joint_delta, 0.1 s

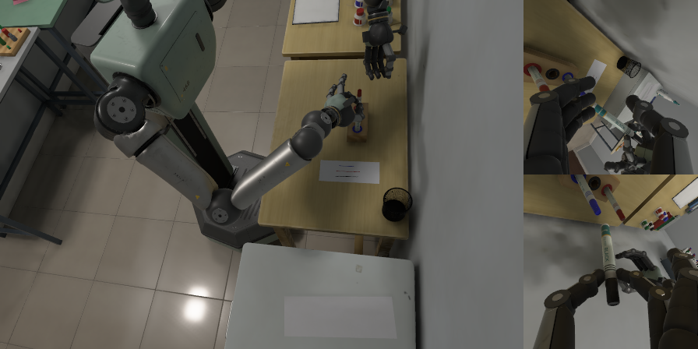R joints 49 16 -43 97 -66 -18 -5, 560 139 281, 19 81 -55, -81 45 38, 11, tips 0 -15 144, 23 78 145, 0 13 146, -23 79 145. L joints 91 71 -100 98 -41 24 -100, 602 287 256, 34 -64 -69, 58 -45 69, 39, tips 0 29 145, 23 -28 147, 0 -28 147, -23 -28 146. Torso joints 763. Base. Camera 735 -518 1180, -34 34 -88, 90 40 -19

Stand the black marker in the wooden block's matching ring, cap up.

R571456458446454501476489t500513494m500481491r500500500 L500500500501500499501499t500500500i500499500m500499500r500500500 B500500500
